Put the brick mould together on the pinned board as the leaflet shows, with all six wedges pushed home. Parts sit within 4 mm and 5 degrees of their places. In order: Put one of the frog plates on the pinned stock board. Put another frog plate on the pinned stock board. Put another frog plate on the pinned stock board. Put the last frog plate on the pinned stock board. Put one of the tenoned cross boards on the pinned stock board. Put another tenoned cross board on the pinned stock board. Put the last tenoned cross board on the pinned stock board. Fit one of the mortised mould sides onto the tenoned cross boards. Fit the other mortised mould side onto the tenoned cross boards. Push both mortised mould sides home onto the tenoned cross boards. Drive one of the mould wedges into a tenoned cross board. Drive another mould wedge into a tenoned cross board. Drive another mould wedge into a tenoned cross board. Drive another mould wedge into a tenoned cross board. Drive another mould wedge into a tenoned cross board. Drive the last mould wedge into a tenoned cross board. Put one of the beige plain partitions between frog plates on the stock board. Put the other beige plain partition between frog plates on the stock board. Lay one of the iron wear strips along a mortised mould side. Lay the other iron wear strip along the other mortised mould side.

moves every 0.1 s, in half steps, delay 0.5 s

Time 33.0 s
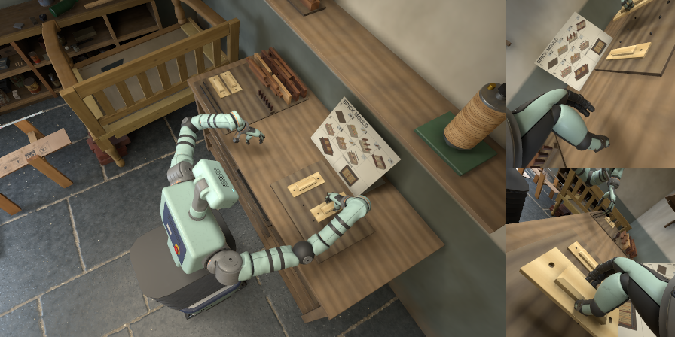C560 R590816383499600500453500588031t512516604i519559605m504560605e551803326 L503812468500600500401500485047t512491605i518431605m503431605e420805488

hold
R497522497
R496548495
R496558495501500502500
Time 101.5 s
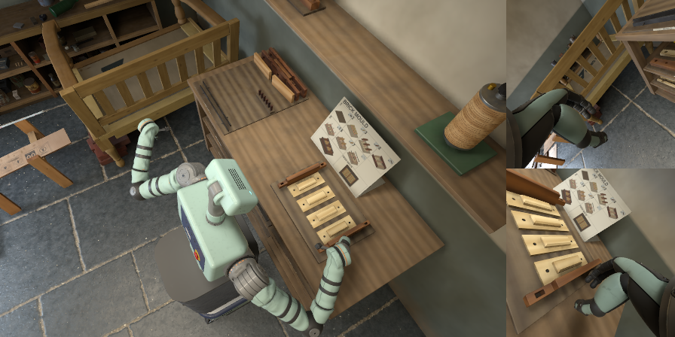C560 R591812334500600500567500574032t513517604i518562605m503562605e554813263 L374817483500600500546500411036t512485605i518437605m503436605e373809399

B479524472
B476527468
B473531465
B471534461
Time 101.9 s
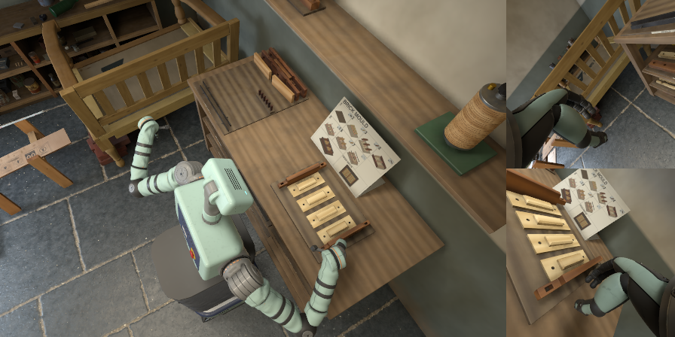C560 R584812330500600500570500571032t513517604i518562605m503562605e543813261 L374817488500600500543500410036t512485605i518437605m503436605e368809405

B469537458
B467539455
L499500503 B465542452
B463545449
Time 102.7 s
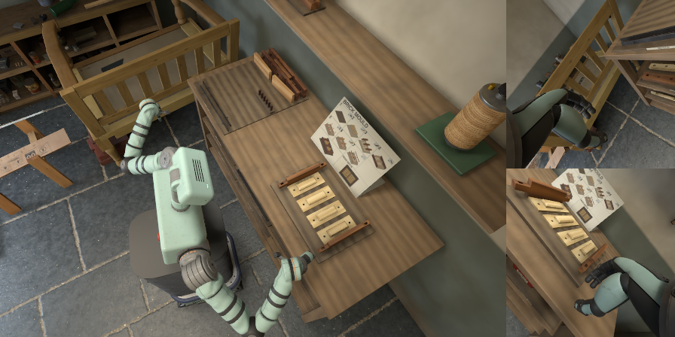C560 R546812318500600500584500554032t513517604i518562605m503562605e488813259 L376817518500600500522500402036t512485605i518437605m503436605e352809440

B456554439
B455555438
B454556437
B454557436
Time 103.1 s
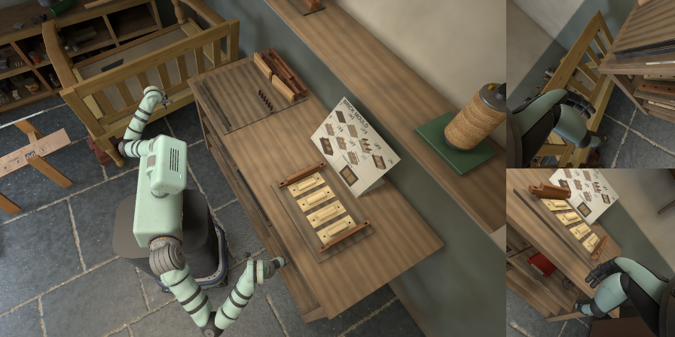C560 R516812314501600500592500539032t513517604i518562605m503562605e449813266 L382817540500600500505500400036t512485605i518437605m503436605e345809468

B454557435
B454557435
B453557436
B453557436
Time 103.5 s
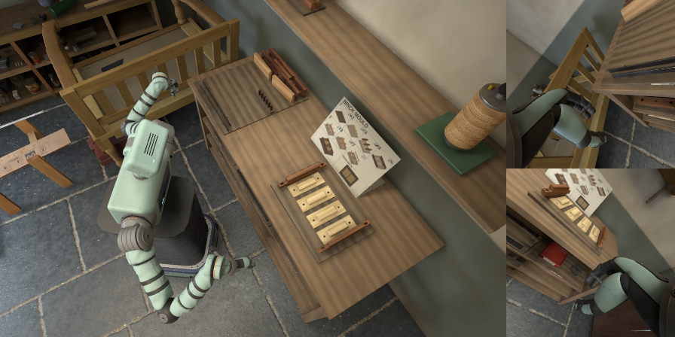C560 R483812316500600500598500521032t513517604i518562605m503562605e406813282 L393817563500600500486500401036t512485605i518437605m503436605e343809500

B454557436
B455556437
B456555438
B456553440
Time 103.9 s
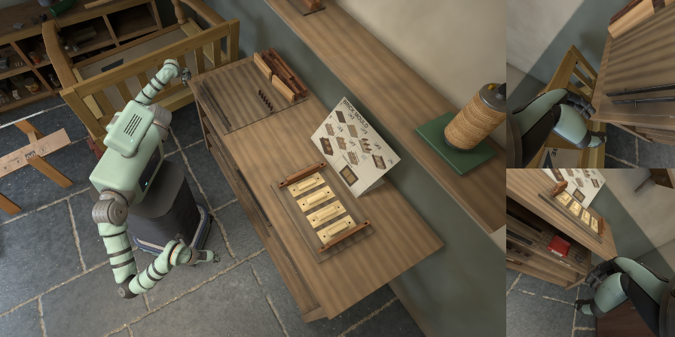C560 R448812325501600500600500501032t513517604i518562605m503562605e366813306 L409817585500600500467500406036t512485605i518437605m503436605e348809532

B457552441
R500498500 B459550443
B460548445
B462546448
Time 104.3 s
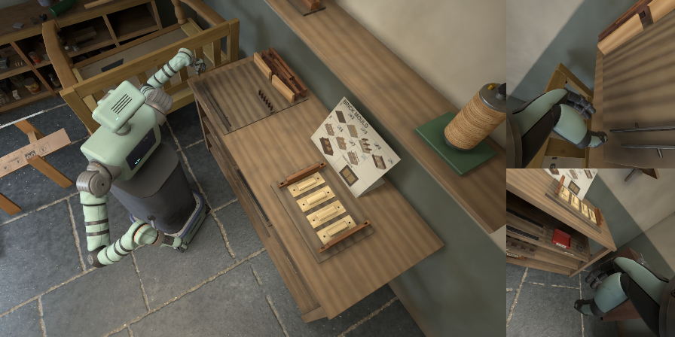C560 R416812340501600500598499482032t513517604i518562605m503562605e333813338 L429817603500600500449500414036t512485605i518437605m503436605e359809563

B463544450
B465542453
B468539456
B470536459
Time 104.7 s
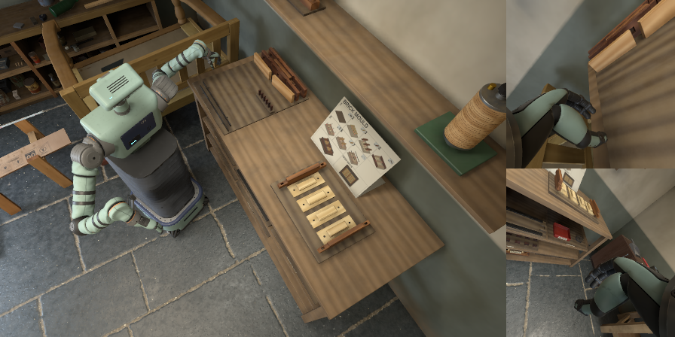C560 R390812359500600499593499464032t513517604i518562605m503562605e308813371 L450817615500600500434500425036t512485605i518437605m503436605e373809588

B472533462
B474530465
B477527469
B480523473
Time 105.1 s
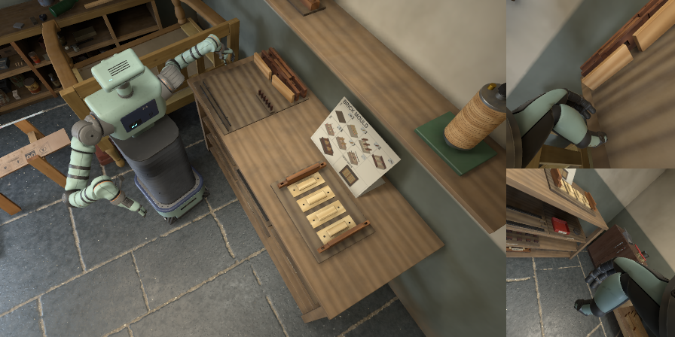C560 R372812379500600499587499451032t513517604i518562605m503562605e293813402 L469817623500600500424500435036t512485605i518437605m503436605e389809607

B483520477
B485516481
B488513485
B492509489
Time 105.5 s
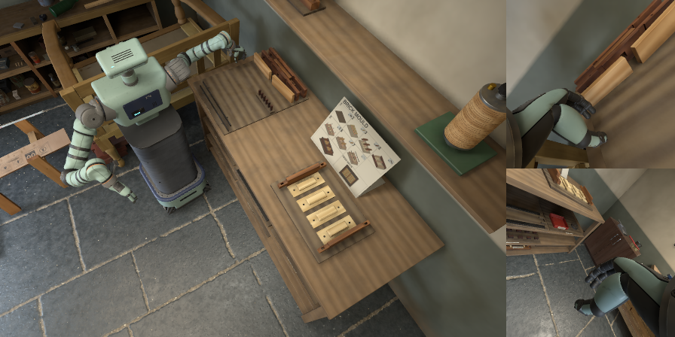C560 R360812395500600499581500441032t513517604i518562605m503562605e284813426 L485817626500600500417500445036t512485605i518437605m503436605e402809619

B495506493
hold
hold
hold
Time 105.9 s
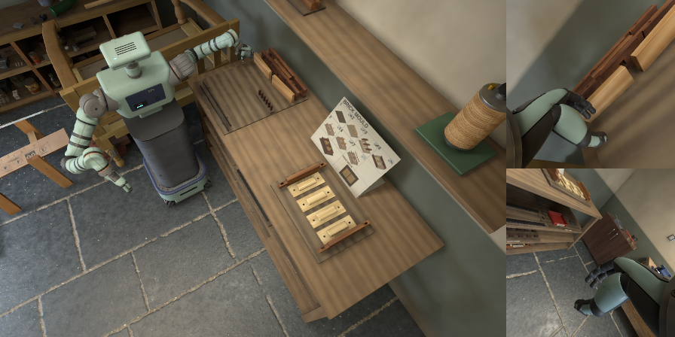C560 R354812406500600499577500436032t513517604i518562605m503562605e280813440 L494818628500600500413500450036t512485605i518437605m503436605e410809626

hold
hold
hold
L522498509
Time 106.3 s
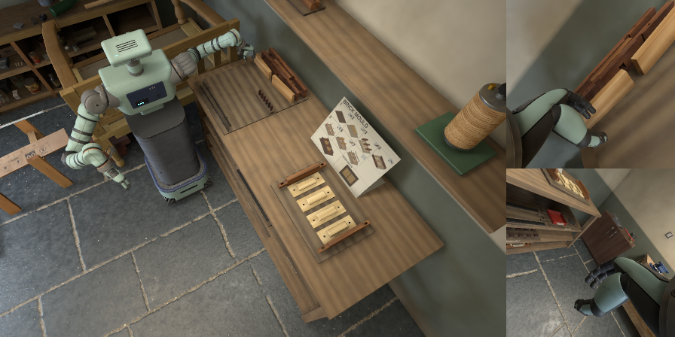C560 R352812408500600499575500434032t513517604i518562605m503562605e280813443 L496817628500600500412500452036t512485605i518437605m503436605e412809627

L546498516
L564496520500502500500
L572498523e566496494
L567502521501502497500e562500489
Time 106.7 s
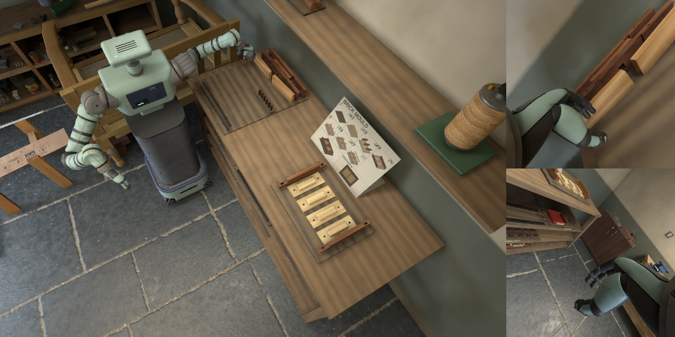C560 R352812408500600500576500434032t513517604i518562605m503562605e280813443 L496817628500600500412500452036t512485605i518437605m503436605e412809627

L555506517e547504488
L531514510
L510520505
L501514504
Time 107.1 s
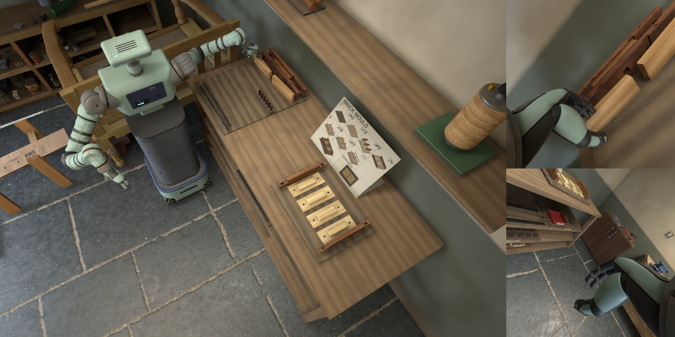C560 R352812408500600500576500434032t513517604i518562605m503562605e280813443 L507817631499600500412499452036t512485605i518437605m503436605e423808627

hold
L498498501
hold
hold
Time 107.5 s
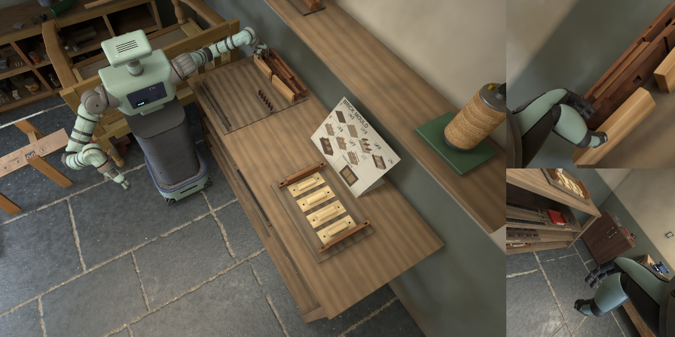C560 R352812408500600500576500434032t513517604i518562605m503562605e280813443 L517820634500600500412500453036t512485605i518437605m503436605e430809625

L498516501
L496532501501500502500
L496534501
L498526501
L500514500
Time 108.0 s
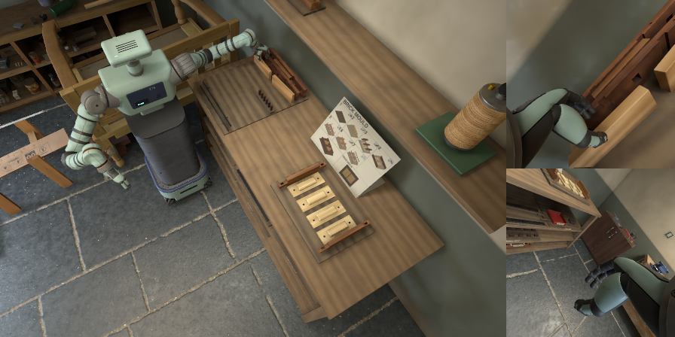C560 R352812408500600500575500434032t513517604i518562605m503562605e280813443 L517822634500600500412501453036t512485605i518437605m503436605e430810624

hold
hold
hold
hold
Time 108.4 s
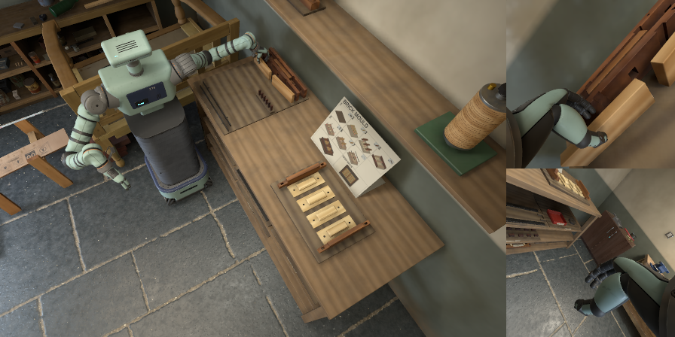C560 R352812408500600500576500434032t513517604i518562605m503562605e280813443 L517828634499600501412500453036t512485605i518437605m503436605e428813623

Lt500496500i500502500m500503500
Lt500494500i500505500m500505500
Lt500494500
Lt500495500i500504500m500505500
Lt500495500i500504500m500505500
Lt500495500i500504500m500505500
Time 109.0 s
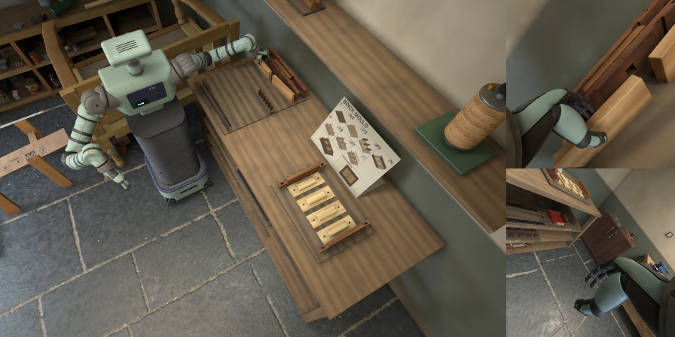C560 R352812408500600500576500434032t513517604i518562605m503562605e280813443 L517830634500600501412500453035t512484605i518437605m503437605e428814622

Lt500496500i500504500m500505500
Lt500495500i500504500m500505500
Lt500500499i500504500m500500499
Lt500498499i500501500m500501499
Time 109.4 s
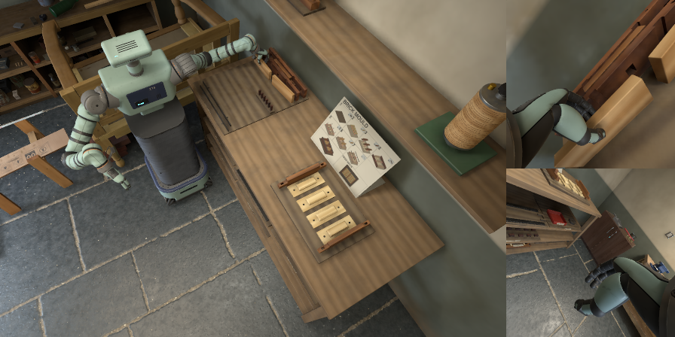C560 R352812408500600500576500434032t513517604i518562605m503562605e280813443 L517830634500600501412500453023t513478605i518442605m503443605e428814622

Lt501491498i500503499m500503499
Lt501485496i499506498m500505499
Lt502481494i499509497m501507498
hold
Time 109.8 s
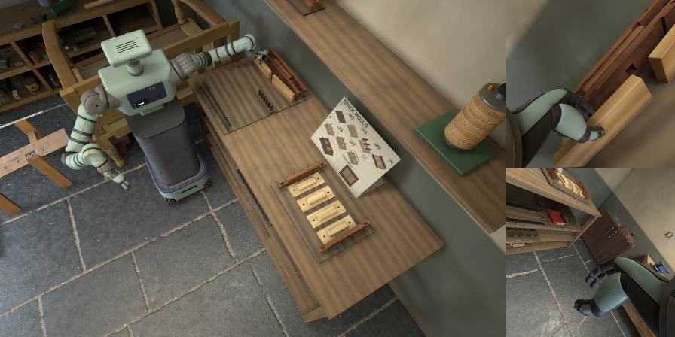C560 R352812408500600500576500434032t513517604i518562605m503562605e280813443 L517830634500600501412500453017t513476605i518446605m503446606e428814622

Li500510496
Lt501484495
Li500510497
L496496501
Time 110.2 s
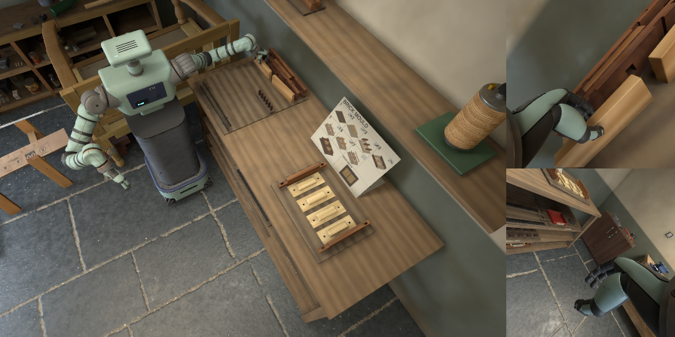C560 R352812408500600500576500434032t513517604i518562605m503562605e280813443 L517830634500600501412500453015t513474604i517446605m503446606e428814622

L490494497
L483490493
L478490491
L474494488
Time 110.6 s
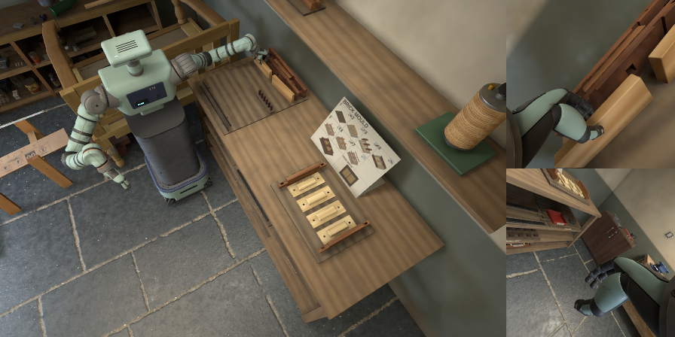C560 R352812408500600500576500434032t513517604i518562605m503562605e280813443 L517830634500600501412500453015t513474604i518447605m504446605e428814622

L473496488
L473496488
L473496488e480510497
L474496488
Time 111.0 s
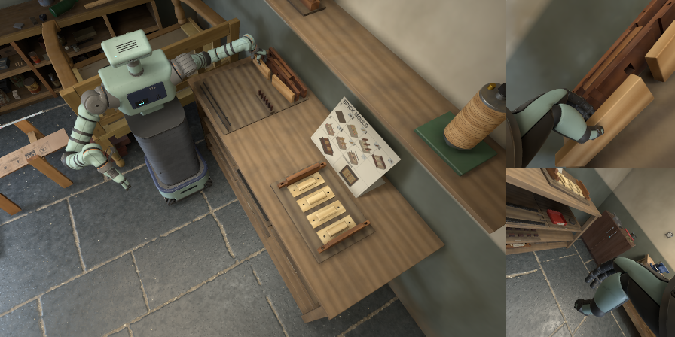C560 R352812408500600499576500434032t513517604i518562605m503562605e280813443 L514829632500600501412500453015t513474605i518447605m504446606e426814623

L480500490
L485504495
hold
hold
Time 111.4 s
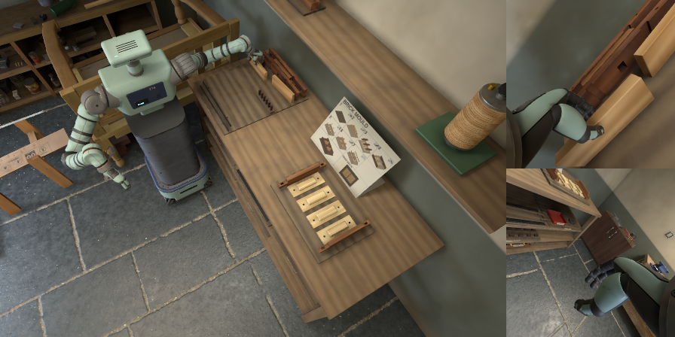C560 R352812408500600500575500434032t513517604i518562605m503562605e280813443 L509829630500600501412500453015t513474605i518447605m504446606e421816622

hold
hold
hold
L498498501t501487496i499507498m500505498
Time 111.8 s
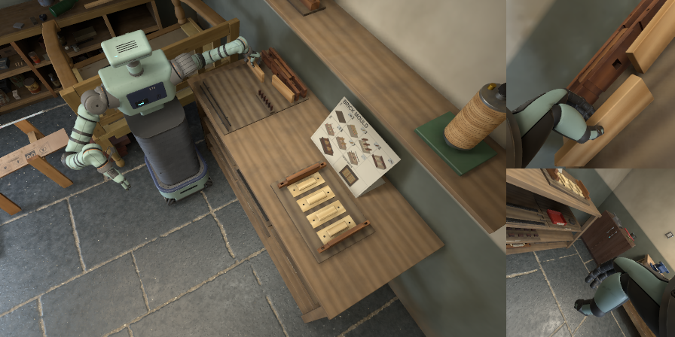C560 R352812408500600500576500434032t513517604i518562605m503562605e280813443 L505830628500600501412500453015t513474605i518447605m504446606e418817622

Lt500496499i500502499m500502499
Lt500501500i500499500m500499500
Lt500501500i500499500m500499500
Lt500502500i500498500m500498500
Lt500502500i500497500m500497500
Lt500506500i500494500m500494500
Lt500507500i500494500m500494500
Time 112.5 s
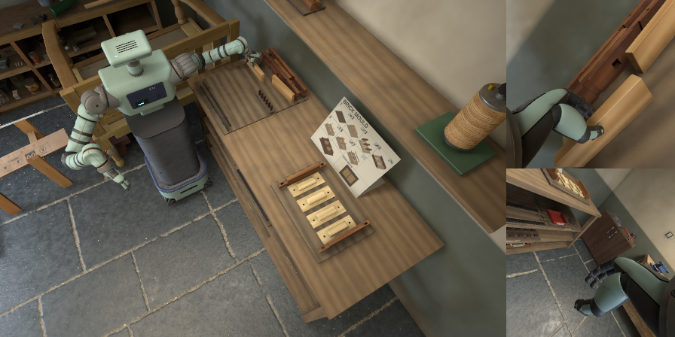C560 R352812408500600500576500434032t513517604i518562605m503562605e280813443 L505830628500600501412500453016t513475605i518446605m504446606e418817622

Lt500505500
hold
hold
hold
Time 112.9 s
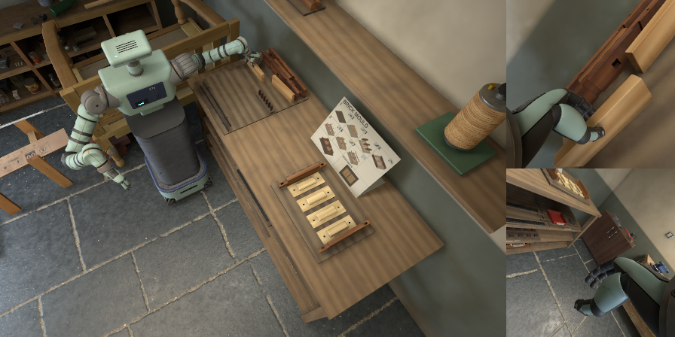C560 R352812408500600500576500434032t513517604i518562605m503562605e280813443 L505830628500600501412500453021t513477605i518444605m504443606e418817622

hold
hold
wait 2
L498492501
L499468503
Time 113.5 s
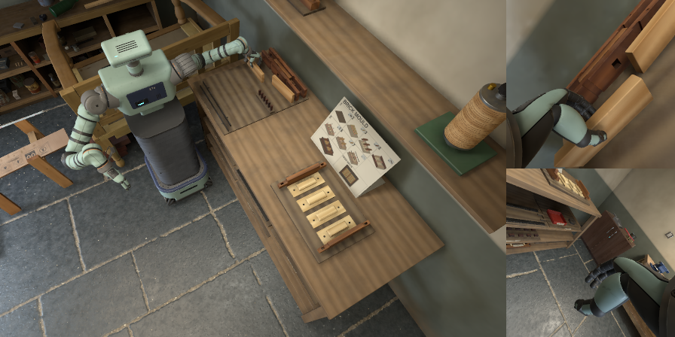C560 R352812408500600500576500434032t513517604i518562605m503562605e280813443 L505830628500600501412500453032t513483605i518438605m504438606e418817622

L500444506
L511444526
L527458548
L540484566499500498500e539486501
L547506579e544496493
L546512577e542494494
L541512568
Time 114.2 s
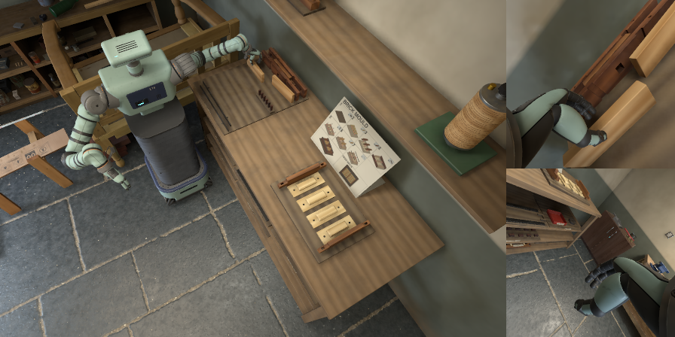C560 R352812408500600500576500434032t513517604i518562605m503562605e280813443 L506822629500600501412500453032t513483605i518438605m504438606e421810626

L532508554
L520506539
L510502522
hold
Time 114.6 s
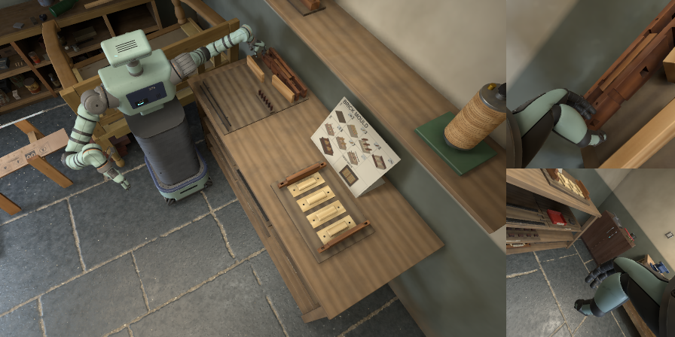C560 R352812408500600500576500434032t513517604i518562605m503562605e280813443 L515820644500600499412499453032t513483605i518438605m504438606e430807626

hold
hold
hold
L498516501500498500500
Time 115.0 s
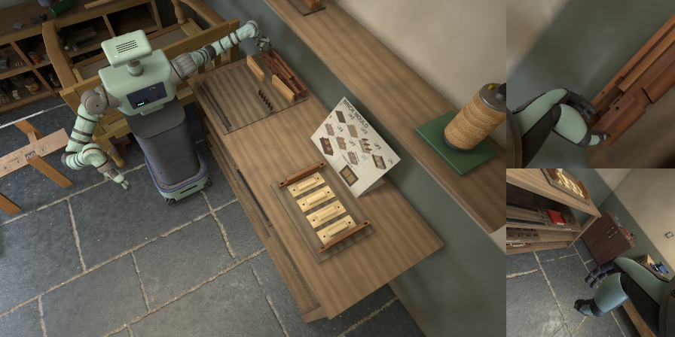C560 R352812408500600500576500434032t513517604i518562605m503562605e280813443 L522822654500600500412500453032t513483605i518438605m504438606e435805626

L499534503
L499536503
L498528501
L498514501
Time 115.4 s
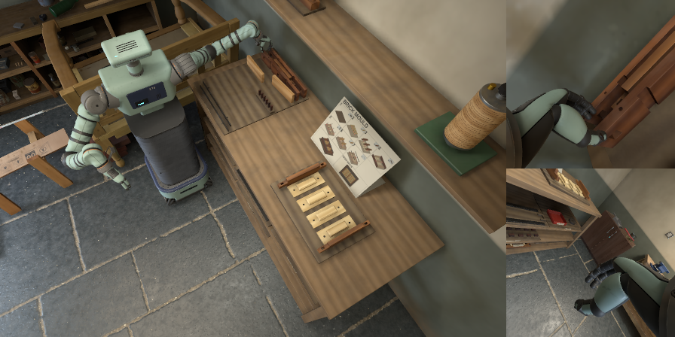C560 R352812408500600500576500434032t513517604i518562605m503562605e280813443 L522822654500600500412500453032t513483605i518438605m504438606e435805626

hold
hold
hold
hold
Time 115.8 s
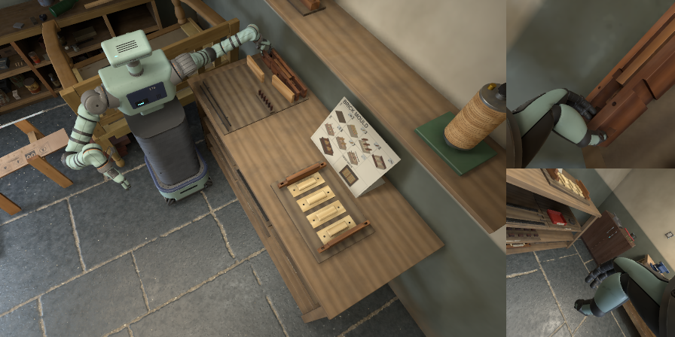C560 R352812408500600500576500434032t513517604i518562605m503562605e280813443 L522830654500600500412500452032t513483605i518438605m504438606e434808624

hold
L496496501
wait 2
L498496501t500495500i500502500m500503500
Lt500493500i500505500m500506500
hold
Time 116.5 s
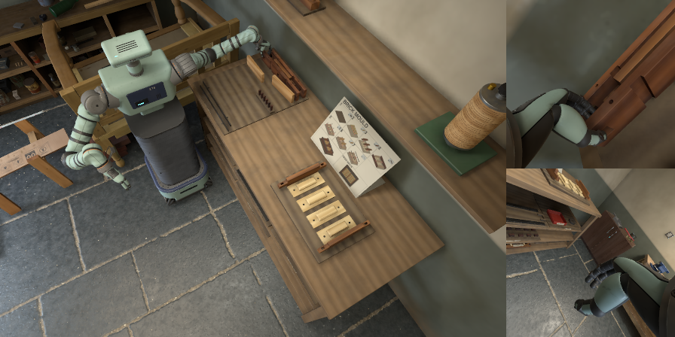C560 R352812408500600500576500434032t513517604i518562605m503562605e280813443 L522830654500600500412500452032t513483605i518438605m504438606e434809624

Lt500494500i500505500m500506500
Lt500495500i500505500m500506500
Lt500501500i500505500m500506500
Li500505500m500501499
Lt500497499i499500500m500502499
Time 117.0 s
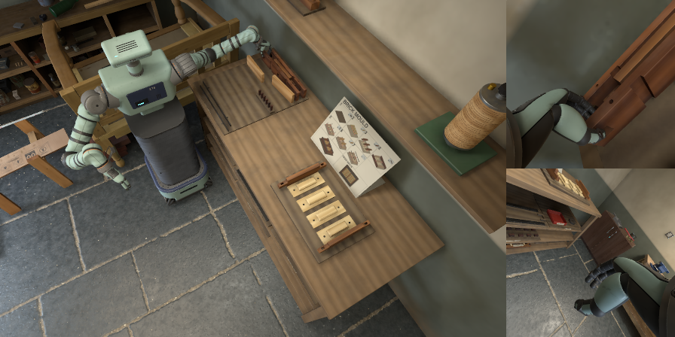C560 R352812408500600500576500434032t513517604i518562605m503562605e280813443 L522830654500600500412500452023t513478605i518442605m504443606e434808624

Lt501486496i499504498m500503498
Lt502477493i499508497m500507498
Lt503474490i500513495m500509496
Lm500510496
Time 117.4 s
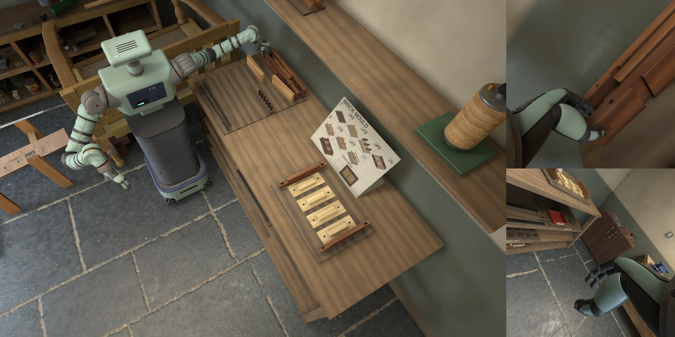C560 R352812408500600500576500434032t513517604i518562605m503562605e280813443 L522830654500600500412500452018t513478605i518447605m504447606e434808624

Lt502477491
hold
hold
L493492498500498500500
L485488493500496500500
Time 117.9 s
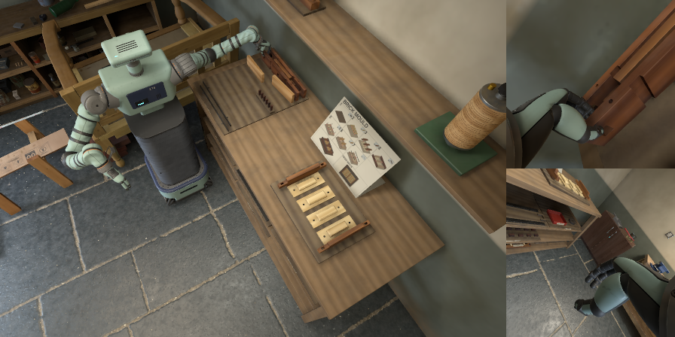C560 R352812408500600500576500434032t513517604i518562605m503562605e280813443 L522830654500600500412500452014t513474604i519447605m504447606e434809624

L480490490499494498500
L476492487499492498500
L474492486500492500500
L474492488500492500500
L474494488500492500500
L476496487498492501500
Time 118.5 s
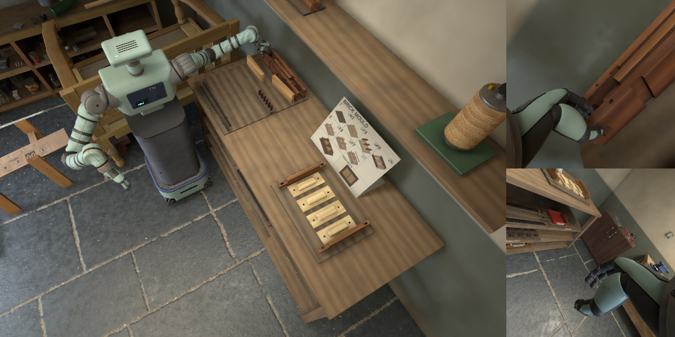C560 R352812408500600499576500434032t513517604i518562605m503562605e280813443 L520830653500600500413500450014t513474604i519447605m504447606e432810624

L482500491e491514493
L490502495500498500500e495512493
hold
L498498501
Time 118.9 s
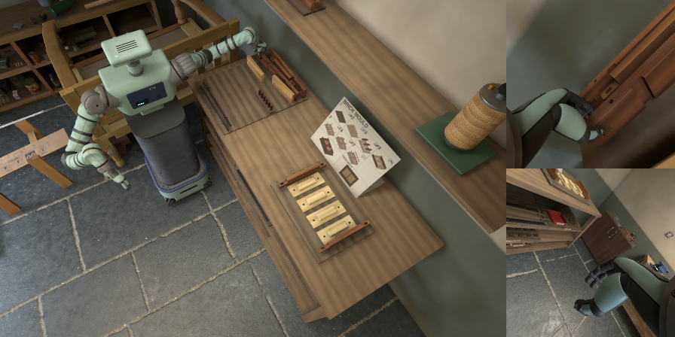C560 R352812408500600499575500434032t513517604i518562605m503562605e280813443 L515829650501600501416501445014t513474604i519447605m504447606e427812624

L498496501
hold
hold
Lt502483494i499510497m500508497
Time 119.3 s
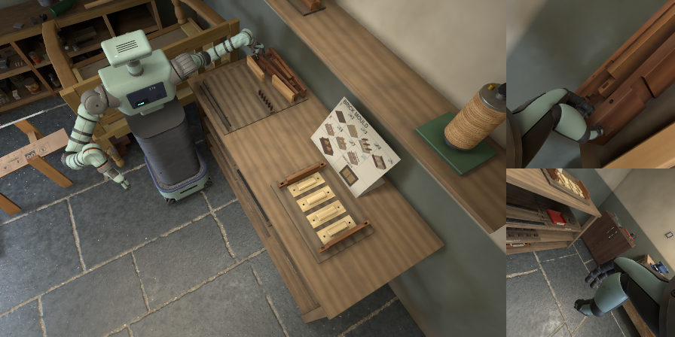C560 R352812408500600500575500434032t513517604i518562605m503562605e280813443 L512830648501600501418501442014t512474604i519447605m504447606e425814623

Lt501494498i499503499m500503499
Lt500501500i500499500m500499500
Lt500501500
Lt500501500i501498500m500498500
Lt500501500i500497500m500497500
Lt500506500i500494500m500494500
Lt500508499i499493500m500494499
